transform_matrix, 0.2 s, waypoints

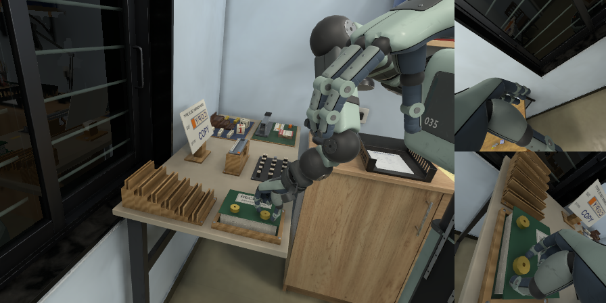R 435 -108 887, 0 0 -100, 56 -83 0, 20, tips 13 16 104, 13 62 105, 6 37 57, -9 35 51. L 491 243 1245, 0 0 -100, -100 0 0, 81, tips 13 10 103, 18 -89 104, 3 -89 105, -11 -90 102. Base. Camera 661 471 1315, -17 -90 -40, -98 15 8
right matrix: 0.826 0.564 -0.003 0.435 0.564 -0.826 0.003 -0.108 0.000 -0.004 -1.000 0.887; gripper: 0.020; thumb: 0.013 0.016 0.104; index: 0.013 0.062 0.105; middle: 0.006 0.037 0.057; ring: -0.009 0.035 0.051
left matrix: 0.000 -1.000 -0.001 0.491 -1.000 0.000 -0.002 0.243 0.002 0.001 -1.000 1.245; gripper: 0.081; thumb: 0.013 0.010 0.103; index: 0.018 -0.089 0.104; middle: 0.003 -0.089 0.105; ring: -0.011 -0.090 0.102
base: 0.000 0.000 0.000

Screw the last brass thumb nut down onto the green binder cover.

right matrix: 0.457 0.889 0.003 0.437 0.889 -0.457 0.002 -0.108 0.004 0.002 -1.000 0.886; gripper: 0.021; thumb: 0.013 0.015 0.104; middle: 0.005 0.037 0.061; ring: -0.009 0.034 0.054
left matrix: 0.000 -1.000 -0.001 0.493 -1.000 0.000 0.000 0.242 0.000 0.001 -1.000 1.245
